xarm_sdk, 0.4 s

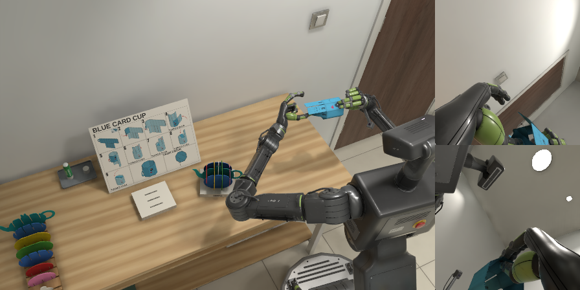R 459 -15 375, -4 99 10, -43 -11 90, 0, tips 15 41 124, 23 50 125, 6 52 125, -10 43 56, -22 42 51. L 520 101 349, 2 -98 18, -97 -6 -25, 73, tips 15 -3 124, 24 -91 125, 6 -91 125, -10 -40 66, -21 -39 60. Base. Camera -552 822 1643, 59 -20 -79, -28 -96 3
right.set_servo_cartesian([459.3, -15.1, 374.6, 83.5, 25.5, 179.7])
right.set_gripper_position(0)
right.move_thumb(14.7, 41.0, 123.6)
right.move_index(23.1, 49.9, 125.3)
right.move_middle(6.1, 51.6, 125.0)
right.move_ring(-10.1, 43.1, 55.6)
right.move_little(-22.0, 42.1, 50.7)
left.set_servo_cartesian([519.8, 101.4, 348.9, -53.8, -72.2, 146.1])
left.set_gripper_position(648)
left.move_thumb(15.1, -2.5, 124.1)
left.move_index(23.8, -90.6, 125.3)
left.move_middle(6.4, -90.8, 125.4)
left.move_ring(-10.2, -40.3, 65.8)
left.move_little(-21.2, -39.4, 59.7)
base.move(0.0, 0.0, 0.0)

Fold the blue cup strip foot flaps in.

right.set_servo_cartesian([459.6, -15.5, 374.4, 83.4, 25.4, 179.7])
right.move_thumb(21.7, 75.9, 103.7)
right.move_index(17.5, 28.5, 113.4)
right.move_middle(4.3, 34.6, 114.0)
right.move_ring(-10.2, 43.4, 55.5)
right.move_little(-21.6, 42.1, 50.7)
left.set_servo_cartesian([534.7, 71.2, 345.5, -53.6, -72.4, 146.2])
left.set_gripper_position(647)
left.move_thumb(15.2, -2.6, 124.1)
left.move_index(23.8, -90.9, 125.1)
left.move_middle(6.5, -91.3, 125.4)
left.move_little(-21.7, -39.3, 59.3)
base.move(0.0, -0.2, 0.0)
